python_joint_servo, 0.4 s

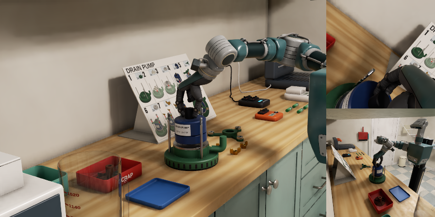R joints 101 33 -87 112 65 -88 79, 537 -11 159, 0 0 -100, 100 0 0, 21, tips 15 29 124, 24 65 125, 6 65 125, -10 43 56, -22 42 51. Torso joints 652. Camera -275 1090 523, 62 -74 -25, -77 -63 -3
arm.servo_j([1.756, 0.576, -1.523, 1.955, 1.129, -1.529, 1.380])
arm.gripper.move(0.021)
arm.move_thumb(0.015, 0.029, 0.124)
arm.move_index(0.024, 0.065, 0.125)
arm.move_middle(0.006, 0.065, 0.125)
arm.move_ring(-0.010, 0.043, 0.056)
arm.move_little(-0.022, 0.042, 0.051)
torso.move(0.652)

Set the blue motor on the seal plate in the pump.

arm.servo_j([1.743, 0.578, -1.528, 1.959, 1.114, -1.523, 1.384])
arm.gripper.move(0.006)
arm.move_thumb(0.018, 0.060, 0.110)
arm.move_index(0.021, 0.046, 0.118)
arm.move_middle(0.005, 0.052, 0.118)
